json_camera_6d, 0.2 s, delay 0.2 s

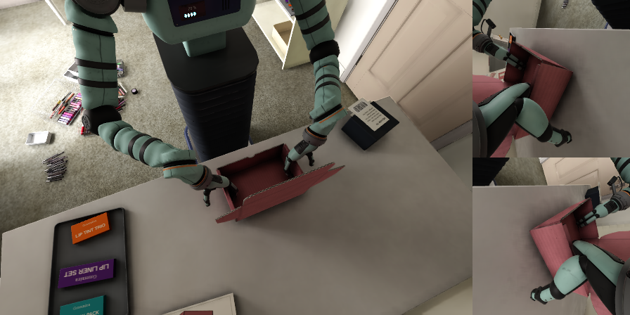R -50 126 646, -1 80 60, 91 -24 33, 59, tips 13 2 104, 19 75 106, 4 74 105. L 206 34 687, 33 67 66, 91 -41 -4, 59, tips 13 -2 104, 19 -75 105, 4 -74 105. Base. Camera 1473, 0 -40 -91
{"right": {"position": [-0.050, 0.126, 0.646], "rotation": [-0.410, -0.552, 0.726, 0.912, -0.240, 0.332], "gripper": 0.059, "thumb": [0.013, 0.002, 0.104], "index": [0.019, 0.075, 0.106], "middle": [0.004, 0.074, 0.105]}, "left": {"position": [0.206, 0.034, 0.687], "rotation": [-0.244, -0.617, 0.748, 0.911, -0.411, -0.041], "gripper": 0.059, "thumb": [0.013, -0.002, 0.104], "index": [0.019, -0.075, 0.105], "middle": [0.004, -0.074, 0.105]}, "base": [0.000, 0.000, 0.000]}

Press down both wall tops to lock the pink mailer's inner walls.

{"right": {"position": [-0.055, 0.134, 0.653], "rotation": [-0.406, -0.469, 0.785, 0.914, -0.236, 0.331], "gripper": 0.043, "thumb": [0.013, 0.002, 0.104], "index": [0.017, 0.062, 0.106], "middle": [0.003, 0.065, 0.103]}, "left": {"position": [0.212, 0.037, 0.697], "rotation": [-0.208, -0.544, 0.813, 0.910, -0.412, -0.042], "gripper": 0.043, "thumb": [0.013, -0.003, 0.104], "index": [0.018, -0.061, 0.105], "middle": [0.004, -0.068, 0.104]}, "base": [0.000, 0.000, 0.000]}
